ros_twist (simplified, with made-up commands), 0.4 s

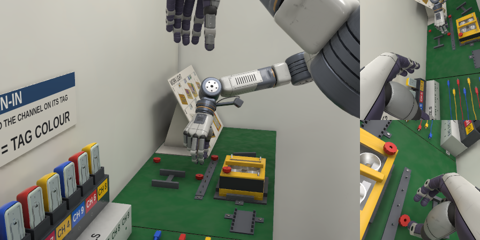R 516 -259 76, -1 1 -100, 18 98 0, 35, tips 14 22 124, 24 72 125, 6 72 126, -10 40 66, -21 39 59. L 441 270 479, 0 0 -100, -42 91 0, 96, tips 15 12 123, 21 -106 124, 4 -106 125, -13 -107 122, -28 -104 102. Base. Camera 307 1038 538, 20 -95 -25, -98 -22 2

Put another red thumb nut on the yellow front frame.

right_twist: {linear: {x: 0.003, y: -0.004, z: -0.039}, angular: {x: 0.00, y: 0.00, z: 0.00}}
right_gripper: {position: 0.035}
right_thumb: {thumb_x: 0.000, thumb_y: 0.000, thumb_z: 0.000}
right_index: {index_x: 0.000, index_y: 0.000, index_z: 0.000}
right_middle: {middle_x: 0.000, middle_y: 0.000, middle_z: 0.000}
right_ring: {ring_x: 0.000, ring_y: 0.000, ring_z: 0.000}
right_little: {little_x: 0.000, little_y: 0.000, little_z: 0.000}
left_twist: {linear: {x: 0.000, y: 0.000, z: 0.000}, angular: {x: 0.00, y: 0.00, z: 0.00}}
left_gripper: {position: 0.096}
left_thumb: {thumb_x: 0.000, thumb_y: 0.000, thumb_z: 0.000}
left_index: {index_x: 0.000, index_y: 0.000, index_z: 0.000}
left_middle: {middle_x: 0.000, middle_y: 0.000, middle_z: 0.000}
left_ring: {ring_x: 0.000, ring_y: 0.000, ring_z: 0.000}
left_little: {little_x: 0.000, little_y: 0.000, little_z: 0.000}
cmd_vel: {linear: {x: 0.000, y: 0.000}, angular: {z: 0.000}}
